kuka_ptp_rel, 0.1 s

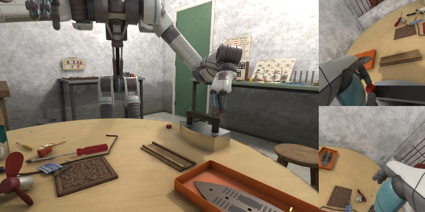R joints 82 58 -52 131 -126 93 -119, 612 -211 422, 0 0 -100, 100 0 0, 119, tips 21 -14 152, 30 130 154, 6 130 155. L joints 31 40 -12 104 53 -69 -17, 659 313 113, 0 0 -100, -82 57 0, 10, tips 25 -36 132, 26 -79 134, 9 -53 89. Torso joints 503. Base. Camera 1235 -55 291, -95 25 -21, 25 97 0

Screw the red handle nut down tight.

R: PTP_REL {A1 -0.07, A2 0.03, A3 -0.03, A4 0.01, A5 -0.03, A6 -0.05, A7 0.01}
L: PTP_REL {A1 2.90, A2 0.60, A3 -2.12, A4 -3.41, A5 6.79, A6 -2.78, A7 -11.46}
L: GRIP(0.0)
L: SET_index({index_x 0.2, index_y 1.3, index_z 0.3})
L: SET_middle({middle_x 0.0, middle_y 0.4, middle_z -1.2})
